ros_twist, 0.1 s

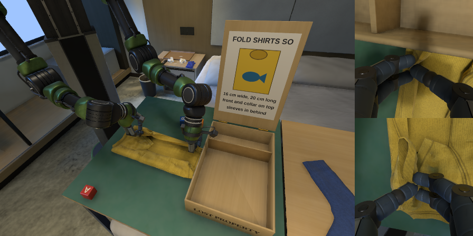R 478 146 75, -12 27 -95, 66 -70 -28, 0, tips 0 -4 141, 12 8 145, -12 7 145. L 643 324 46, -16 17 -97, 66 -71 -24, 0, tips 0 4 141, 12 -7 145, -12 -7 144. Base. Camera 1047 95 607, -69 28 -66, 43 90 -7

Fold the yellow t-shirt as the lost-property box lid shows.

right_twist: {linear: {x: 0.018, y: -0.029, z: -0.030}, angular: {x: 0.01, y: 0.12, z: 0.02}}
right_gripper: {position: 0.000}
right_thumb: {thumb_x: 0.000, thumb_y: 0.000, thumb_z: 0.000}
right_index: {index_x: 0.000, index_y: 0.000, index_z: 0.000}
right_middle: {middle_x: 0.000, middle_y: 0.000, middle_z: 0.000}
left_twist: {linear: {x: -0.004, y: 0.001, z: -0.011}, angular: {x: 0.10, y: 0.03, z: 0.00}}
left_gripper: {position: 0.000}
left_thumb: {thumb_x: 0.000, thumb_y: 0.000, thumb_z: 0.000}
left_index: {index_x: 0.000, index_y: 0.000, index_z: 0.000}
left_middle: {middle_x: 0.000, middle_y: 0.000, middle_z: 0.000}
cmd_vel: {linear: {x: 0.000, y: 0.000}, angular: {z: 0.00}}
